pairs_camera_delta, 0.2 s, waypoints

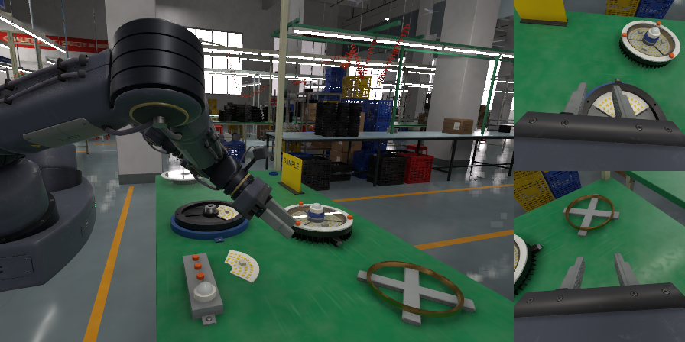R 66 116 619, 76 65 -1, -20 23 -95, 47. L -140 4 998, 75 56 37, 29 22 -93, 41. Base. Camera 385, 3 -97 -22

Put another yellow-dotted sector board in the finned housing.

R: position x=+11 y=+18 z=+23 rotation rx=-0.6 ry=+13.9 rz=+3.7 grip=-1 | L: position x=-23 y=-33 z=+34 rotation rx=+0.1 ry=+1.1 rz=-0.2 grip=+1 | base forward=+0 left=+0 turn_left=+0.0
